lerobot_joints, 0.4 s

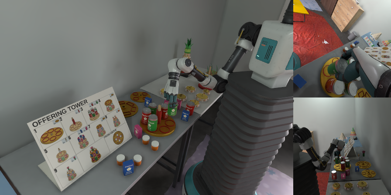R joints 17 0 107 32 -102 -47, 464 -140 156, -1 1 -100, 50 87 0, 45, tips 15 15 124, 24 76 125, 7 75 125, -10 42 56, -22 42 51. Torso joints 445. Base. Camera 916 675 721, -29 -81 -50, -95 30 6
{"j1.pos": 17.5, "j2.pos": -0.1, "j3.pos": 107.1, "j4.pos": 32.4, "j5.pos": -102.3, "j6.pos": -46.5, "grip.pos": 47, "thumb_x.pos": 15.5, "thumb_y.pos": 14.7, "thumb_z.pos": 124.3, "index_x.pos": 23.9, "index_y.pos": 75.7, "index_z.pos": 125.3, "middle_x.pos": 6.6, "middle_y.pos": 74.6, "middle_z.pos": 125.4, "ring_x.pos": -9.8, "ring_y.pos": 42.1, "ring_z.pos": 56.1, "little_x.pos": -21.8, "little_y.pos": 41.8, "little_z.pos": 50.7, "t1.pos": 445.1, "forward.pos": 0.0, "left.pos": 0.0, "turn_left.pos": 0.0}

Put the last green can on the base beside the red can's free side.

{"j1.pos": 15.7, "j2.pos": -0.7, "j3.pos": 99.8, "j4.pos": 31.6, "j5.pos": -95.3, "j6.pos": -52.4, "grip.pos": 32, "thumb_x.pos": 17.1, "thumb_y.pos": 36.7, "thumb_z.pos": 120.3, "index_x.pos": 22.5, "index_y.pos": 64.5, "index_z.pos": 123.4, "middle_x.pos": 6.3, "middle_y.pos": 63.3, "middle_z.pos": 122.4, "ring_x.pos": -9.9, "ring_y.pos": 41.9, "ring_z.pos": 56.4, "little_x.pos": -21.5, "little_y.pos": 41.9, "little_z.pos": 50.5, "t1.pos": 445.1, "forward.pos": 0.1, "left.pos": 0.1, "turn_left.pos": 0.0}
